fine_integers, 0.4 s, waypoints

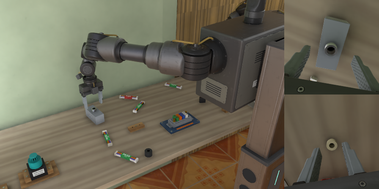R 498 -303 48, 0 0 -100, 99 -11 0, 38. L 627 388 94, 0 0 -100, 2 -100 0, 75. Base. Camera -515 884 858, 70 -50 -51, -59 -81 -3
49813,-30271,4824,23394,20950,6,3787,62665,38810,9412,-31410,-388,64,7455,0,0,0

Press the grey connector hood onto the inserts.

49818,-30306,4813,23402,20945,8,3787,62603,38838,8611,-31397,-402,48,7455,1,0,0
